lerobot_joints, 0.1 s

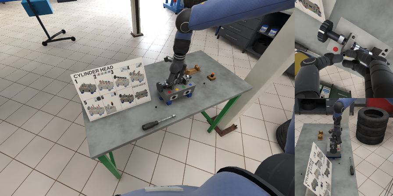R joints 118 46 -130 115 -65 10 -154, 692 -309 979, 0 0 -100, 62 -79 0, 0, tips 0 -13 158, 15 12 161, -15 6 158. Torso joints 727. Base. Head -12 49. Camera 133 -23 1539, 64 -13 -76, -21 -98 0
{"j1.pos": 118.4, "j2.pos": 45.8, "j3.pos": -129.6, "j4.pos": 114.8, "j5.pos": -65.5, "j6.pos": 10.0, "j7.pos": -153.6, "grip.pos": 0, "thumb_x.pos": 0.0, "thumb_y.pos": -13.2, "thumb_z.pos": 158.4, "index_x.pos": 15.2, "index_y.pos": 11.8, "index_z.pos": 160.5, "middle_x.pos": -15.2, "middle_y.pos": 6.2, "middle_z.pos": 158.1, "t1.pos": 726.7, "forward.pos": 0.0, "left.pos": 0.0, "turn_left.pos": 0.0, "pan.pos": -12.0, "tilt.pos": 49.0}

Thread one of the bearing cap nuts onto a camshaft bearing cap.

{"j1.pos": 116.6, "j2.pos": 46.6, "j3.pos": -127.4, "j4.pos": 114.6, "j5.pos": -67.0, "j6.pos": 9.1, "j7.pos": -154.0, "grip.pos": 0, "thumb_x.pos": 0.0, "thumb_y.pos": -9.9, "thumb_z.pos": 155.9, "index_x.pos": 15.2, "index_y.pos": 4.9, "index_z.pos": 156.6, "middle_x.pos": -15.2, "middle_y.pos": 6.1, "middle_z.pos": 158.1, "t1.pos": 727.1, "forward.pos": -0.1, "left.pos": 0.0, "turn_left.pos": 0.0, "pan.pos": -11.9, "tilt.pos": 49.0}
